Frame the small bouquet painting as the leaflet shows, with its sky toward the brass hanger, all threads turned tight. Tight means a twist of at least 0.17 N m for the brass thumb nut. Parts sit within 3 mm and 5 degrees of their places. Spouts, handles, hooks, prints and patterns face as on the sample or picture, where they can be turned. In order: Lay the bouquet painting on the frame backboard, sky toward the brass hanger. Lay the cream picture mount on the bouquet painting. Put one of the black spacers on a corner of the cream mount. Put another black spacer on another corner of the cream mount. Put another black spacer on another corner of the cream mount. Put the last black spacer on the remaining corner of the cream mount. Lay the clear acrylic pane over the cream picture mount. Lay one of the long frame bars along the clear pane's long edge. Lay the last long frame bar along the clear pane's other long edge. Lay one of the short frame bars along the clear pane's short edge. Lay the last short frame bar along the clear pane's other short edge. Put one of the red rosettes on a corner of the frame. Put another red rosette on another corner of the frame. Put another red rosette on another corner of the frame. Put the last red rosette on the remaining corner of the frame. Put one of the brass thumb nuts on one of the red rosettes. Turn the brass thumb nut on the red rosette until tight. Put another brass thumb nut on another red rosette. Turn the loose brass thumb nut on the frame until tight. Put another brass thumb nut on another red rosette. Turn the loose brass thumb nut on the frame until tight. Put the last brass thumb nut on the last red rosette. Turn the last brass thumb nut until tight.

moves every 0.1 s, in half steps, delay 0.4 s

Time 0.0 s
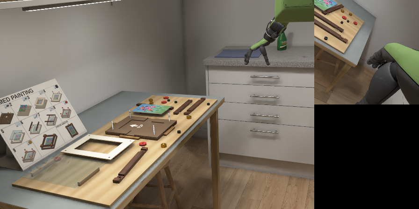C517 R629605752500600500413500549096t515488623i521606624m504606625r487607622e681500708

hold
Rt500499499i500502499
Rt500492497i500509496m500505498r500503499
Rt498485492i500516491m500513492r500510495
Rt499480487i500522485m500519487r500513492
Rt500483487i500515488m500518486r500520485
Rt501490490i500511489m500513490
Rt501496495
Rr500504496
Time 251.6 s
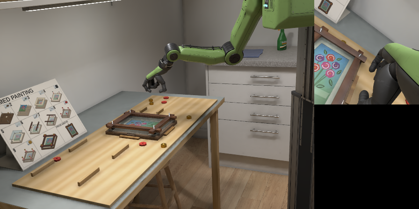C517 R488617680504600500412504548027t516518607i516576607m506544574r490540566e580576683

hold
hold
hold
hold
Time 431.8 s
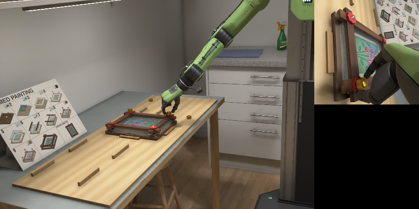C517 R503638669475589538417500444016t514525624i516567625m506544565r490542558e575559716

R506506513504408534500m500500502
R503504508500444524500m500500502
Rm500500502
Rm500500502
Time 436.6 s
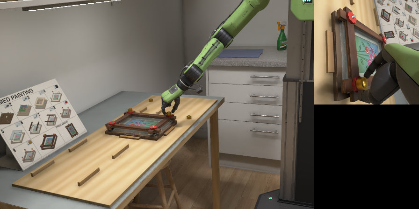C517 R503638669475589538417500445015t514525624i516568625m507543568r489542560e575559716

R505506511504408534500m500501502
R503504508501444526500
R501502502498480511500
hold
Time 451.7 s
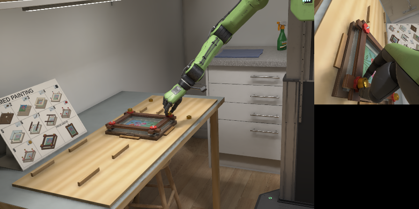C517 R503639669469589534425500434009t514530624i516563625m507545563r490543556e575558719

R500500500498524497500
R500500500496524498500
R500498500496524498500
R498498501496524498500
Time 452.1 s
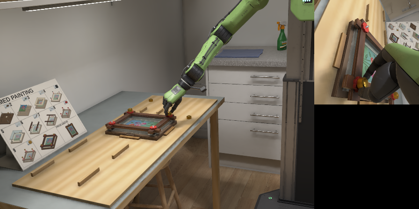C517 R503638669472589536421500439009t515530624i516563625m507545563r490543555e576558717

R498500501499524498500
R500498500499522498500
R500498500497514500500
hold
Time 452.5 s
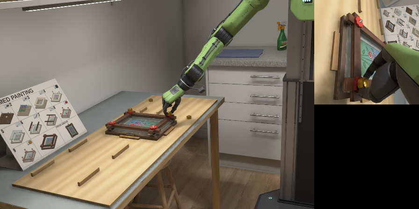C517 R503638669480590538411500454009t514530624i516563625m507545563r490543555e576560714

Rt505520493
hold
R502500499502502499500
R500500500499510498500
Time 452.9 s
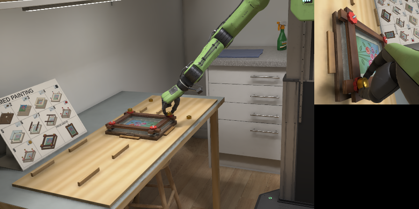C517 R503638669485591538407500463009t514530624i516563625m507545563r490543555e575561712

R500500500497520500500
R500498500497524500500
R500498500497524500500
R500500500497524500500
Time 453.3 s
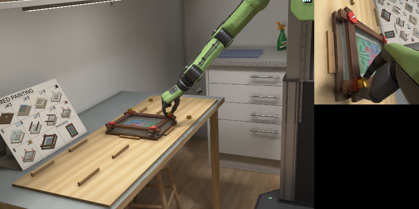C517 R503638669486591539406500466009t514530624i516563625m507545563r490543555e575562711

R500498500497524500500
R500498500496524501500t506520493i502483494
R500500500496522501500
R500498500497514500500
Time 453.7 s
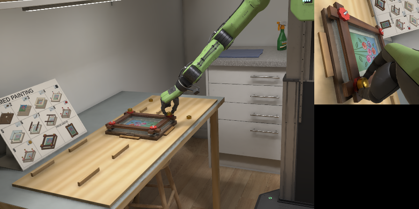C517 R503638669493592538402500482009t514530624i516563625m507545563r490543555e575563707

R501498502500506500500
hold
hold
R500498500499510498500
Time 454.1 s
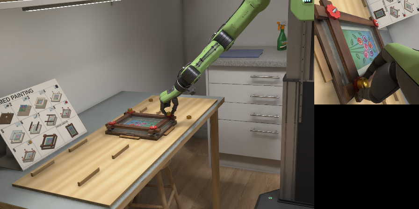C517 R503638669498593536400500496009t513530624i516563625m507545563r490543555e575564704

R500500500497520500500t507520493
R500500500497524500500
R500498500497524500500
R500498500497526500500
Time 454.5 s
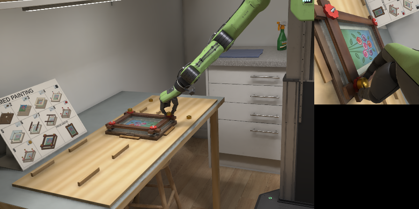C517 R503638669500593536400500499009t514530624i516563625m507545563r490543555e574564703

R500498500496526501500
R500498500496524501500t509521493
R500498500497522500500
R502498499498514501500
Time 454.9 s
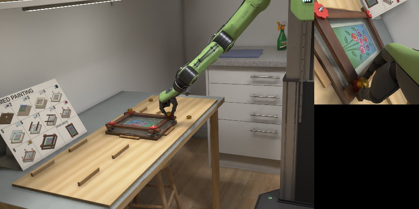C517 R503638669506594533401500517010t513529624i517563625m507545563r490543555e573565698

Ri502485495
hold
R498498494500500500500
hold
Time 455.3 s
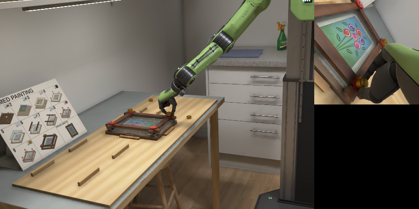C517 R503638670510595530405500531009t514530624i516562625m507545563r490543555e573565695

hold
Rt506515495i501488496
R498496494500498500500t502505499i500496499
R498490494502492499500t500499500i500501500
R500484493504488499500t500498500i500502500
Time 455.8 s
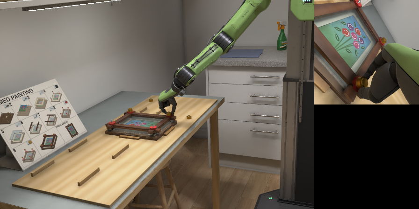C517 R503639670510595531405500532009t514530624i516562625m507545563r490543555e573565694

R500478493506484501500t500497500i500503500
R502476496507480500500t500496500i500504500
R502484499506486498500t501495500m500499505r500498504
R500496500i500503500m500498507r500497506
Rm500499509r500498508
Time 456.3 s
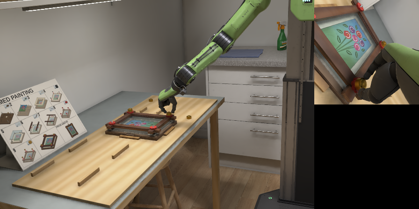C517 R503636668508594534403500524012t514528624i516565625m507545563r490543555e573564697

hold
Ri500501500m499501504r500500504
Rt500496501i500506501m499500506
Rt500486502i502517502m499504523
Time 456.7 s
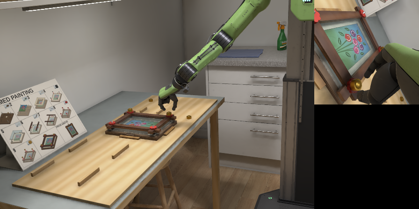C517 R503634669506593537402500518018t515523624i516569625m507543570r490540561e572564698

Rt500474501i505526501m498525543r500500501
Rt500471499i507528499m498548545
Rt500477497i506518498m500558529r500500501
Ri504510498m502536510
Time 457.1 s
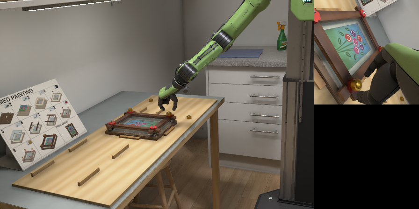C517 R503634669506593537402500518026t515519625i516576626m506543580r490540565e572564698

Ri502504499m502521501
hold
Rt500503501i500496501m501496500
Rt500511501i500488501m501489499
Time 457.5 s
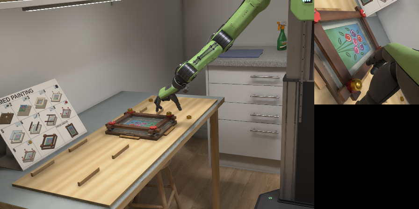C517 R503634669507593537402500518096t515489623i523604625m505599626r490540566e572564698

Ri500488500
Rt500513501i500489500m500488500
Rt500511500i500489500m500487501
Rt500512500i500487500m500488500
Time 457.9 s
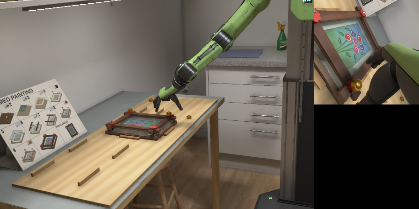C517 R503634669507593537402500518093t515492624i524600626m506599626r490540566e572564698

Rt500511500i500489500m500488500
Rt500510500i500489500m500488500
Rt500510500i500489500m500488500
Rt500509500i500495500m500495500
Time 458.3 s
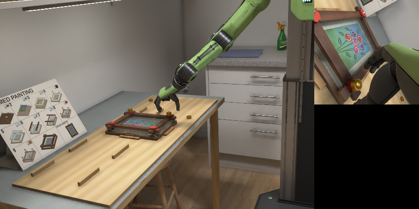C517 R503634669507593537402500518062t515507625i524584626m507584626r490540566e572564698

Rt500505500i500498500
Rt501505499i500496499m500496499r500500499
Rt500502500i500497500m500498500r501500500
Rt501506499i500497499m500497499r500500499
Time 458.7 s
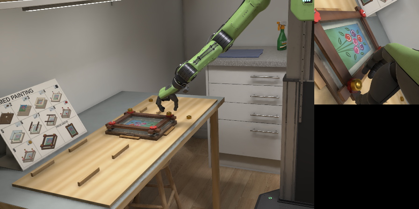C517 R503634669507593537402500518037t515519625i524572626m507571625r490540566e572564698

Rt501514497i499494499m499494498r500500498
Rt500503500i500498500m500498500r499500500
Rt499497501i500502501m500502501r500500501
hold
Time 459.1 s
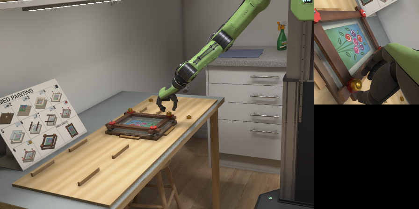C517 R503634669507593537402500518031t515523624i524569625m507569625r490540566e572564698

hold
hold
hold
hold
